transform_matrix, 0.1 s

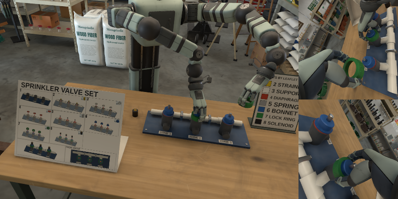R 552 32 96, -1 -1 -100, 99 -14 0, 52, tips 13 7 105, 20 72 106, 5 72 106, -9 36 47. L 633 195 199, 1 0 -100, -36 93 -1, 54, tips 13 -6 105, 20 -73 105, 5 -72 105, -8 -35 51. Base. Camera 1172 -449 707, -76 30 -58, 33 94 4
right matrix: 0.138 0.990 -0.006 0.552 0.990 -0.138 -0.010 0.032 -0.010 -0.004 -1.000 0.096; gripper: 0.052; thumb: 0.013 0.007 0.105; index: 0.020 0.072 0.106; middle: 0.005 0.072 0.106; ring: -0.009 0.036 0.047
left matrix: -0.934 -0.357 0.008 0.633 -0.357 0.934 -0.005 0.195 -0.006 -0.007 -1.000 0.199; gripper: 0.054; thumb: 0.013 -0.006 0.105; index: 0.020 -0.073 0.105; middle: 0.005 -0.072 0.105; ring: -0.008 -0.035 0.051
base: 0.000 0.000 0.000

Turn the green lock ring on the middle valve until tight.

right matrix: 0.476 0.880 -0.010 0.552 0.879 -0.476 -0.017 0.033 -0.019 0.000 -1.000 0.096; gripper: 0.037; thumb: 0.014 0.015 0.105; index: 0.019 0.067 0.106; middle: 0.005 0.067 0.105
left matrix: -0.934 -0.357 0.007 0.634 -0.357 0.934 -0.004 0.196 -0.005 -0.007 -1.000 0.199; gripper: 0.039; thumb: 0.012 -0.012 0.105; index: 0.020 -0.071 0.105; middle: 0.006 -0.067 0.105
